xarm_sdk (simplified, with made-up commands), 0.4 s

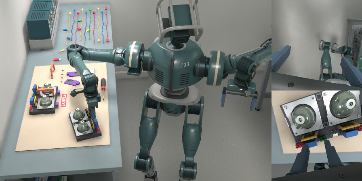R 319 -371 109, 0 0 -100, -87 -49 0, 34. L 366 316 323, 0 0 -100, 0 -100 0, 110. Base. Camera 1626 165 1339, -77 -18 -61, -22 97 -1
right.set_servo_cartesian([318.9, -371.1, 108.8, -179.8, -0.2, -60.8])
right.set_gripper_position(261)
left.set_servo_cartesian([365.7, 316.1, 323.1, 180.0, 0.0, 0.1])
left.set_gripper_position(850)
base.move(0.0, 0.0, 0.0)

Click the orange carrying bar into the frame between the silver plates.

right.set_servo_cartesian([263.3, -454.9, 108.9, -179.8, -0.1, -78.8])
right.set_gripper_position(183)
left.set_servo_cartesian([365.5, 315.9, 323.6, 180.0, 0.0, 0.1])
base.move(-0.2, 0.1, 0.0)
